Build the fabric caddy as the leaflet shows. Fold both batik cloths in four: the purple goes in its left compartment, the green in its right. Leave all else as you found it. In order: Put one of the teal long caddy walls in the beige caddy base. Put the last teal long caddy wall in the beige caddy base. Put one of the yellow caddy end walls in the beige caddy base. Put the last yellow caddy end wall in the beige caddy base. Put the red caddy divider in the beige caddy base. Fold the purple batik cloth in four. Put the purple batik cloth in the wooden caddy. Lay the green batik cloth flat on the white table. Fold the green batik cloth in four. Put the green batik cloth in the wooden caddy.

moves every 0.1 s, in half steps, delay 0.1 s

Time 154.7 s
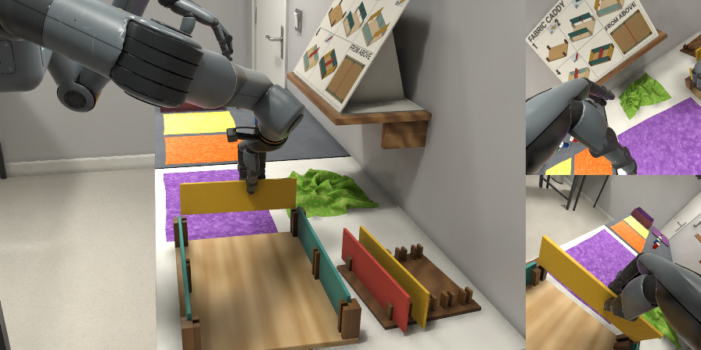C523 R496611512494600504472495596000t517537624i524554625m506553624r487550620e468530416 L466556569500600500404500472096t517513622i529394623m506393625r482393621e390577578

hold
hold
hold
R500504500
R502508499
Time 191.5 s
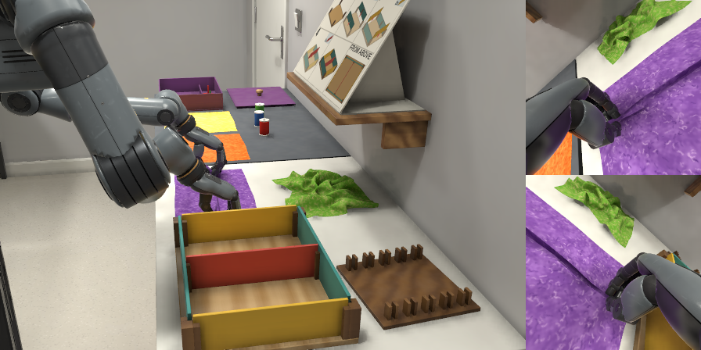C523 R478643528500600500598500519000t517541620i524554622m506556622r487557621e453573436 L463643605500600500402500481000t518459620i524444622m506442622r486441621e356579576

Rt500499501i500498500r500497500 Lt500500501i500502500m500499501r500503500
Rt500498501i500499500m500500501r500496500 Lt500502501i500501500
Rt500496502i500500501 Lt500504502i500500501r500502500
Ri500501501 Lm500499501
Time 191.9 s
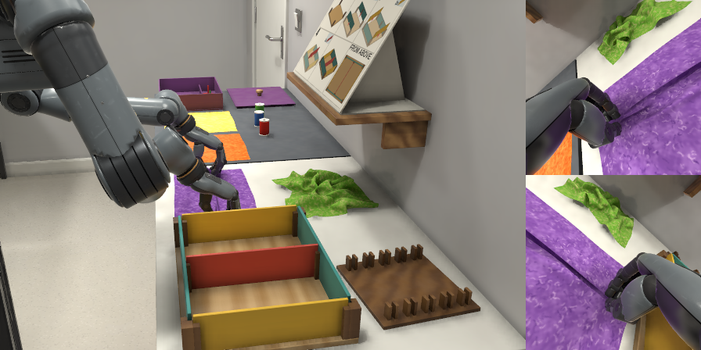C523 R478643528500600500598499519000t517539621i524554623m506555623r487553621e453573436 L463643605500600500402500481001t517460621i524445623m506442623r487444621e356579576

Rt501501500i500499500m500500501 Lt500499500i500501500m500500501
Rt501504499i500498499m500498500r500499500 Lt500496499i500502500m500502500r500501500
R499506498 L498506501i500503500r500501500
R499504498i500497500 L498504501
L497502503t501496499i500503499m500501500r500502500
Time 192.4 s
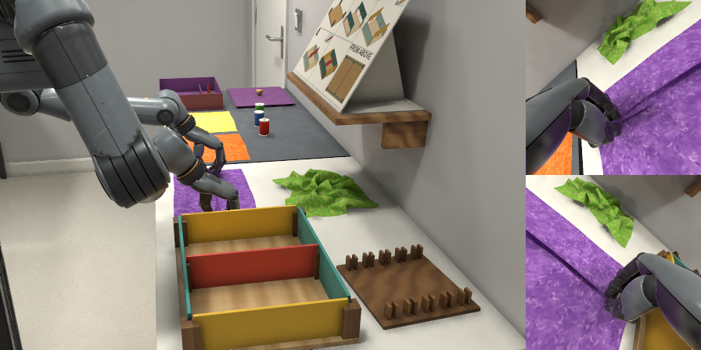C523 R478643528500600500598500519000t517539621i524553623m506554623r487551621e453573436 L463643605500600500402500481000t517461622i524445624m506443623r487446621e356579576

R502502499t500504499 Li500503499m500501500
R500502497i500497499m500499500r500499500 L500500503t501495499
Rt501505499 Li500504499m500501500
Lr500501500
Rt501505499i500496499m500499500r500499500 Lm500501500
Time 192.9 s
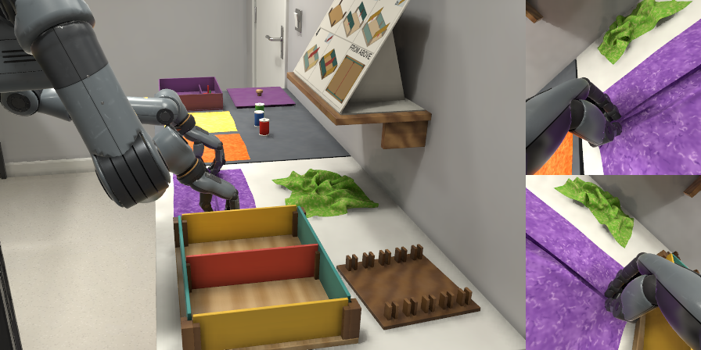C523 R478643528500600500598500519000t517539622i524553624m506553623r487550621e453573435 L463642605500600500402500481000t517460622i524445624m506445623r487448621e356579576

R500502500r500499500 Lt501494498i500505499m500501500
R502488499 L500488500r500501500
R502470499t501506498i500495498m500498499r500499500 L500470500m500501500
R500460500r500499500 L500460500m500501500
R499460498m500499500 L498460501r500501500
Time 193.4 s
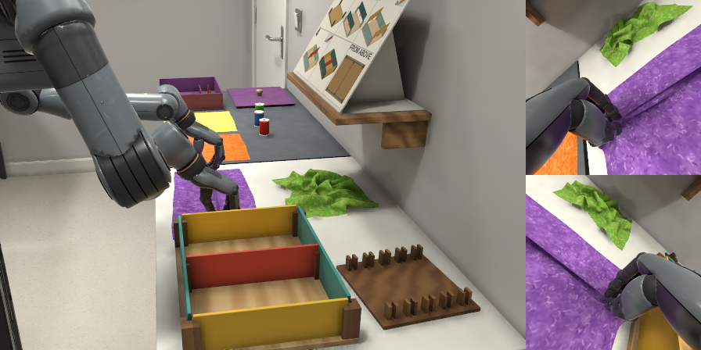C523 R478639528500600500598500519000t517539622i524553624m506552623r487549621e453572435 L463638605500600500402500481000t517460622i524446624m506446623r487449621e355579576

R500472500 L498472501i500505498m500501500
L500488500
hold
R500500500
